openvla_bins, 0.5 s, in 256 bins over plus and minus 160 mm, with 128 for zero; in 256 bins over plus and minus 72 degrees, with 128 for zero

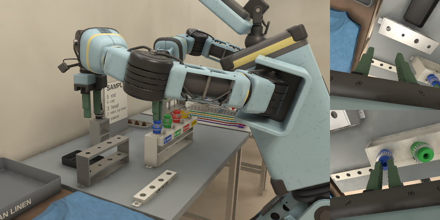R -29 25 1153, -2 97 25, 48 -21 85, 12. L -222 5 959, -2 97 25, 32 -23 92, 44. Base. Camera 501, 2 -97 -26

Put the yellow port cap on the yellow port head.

109 113 147 129 129 131 91 128 128 128 128 128 128 102 128 128 128
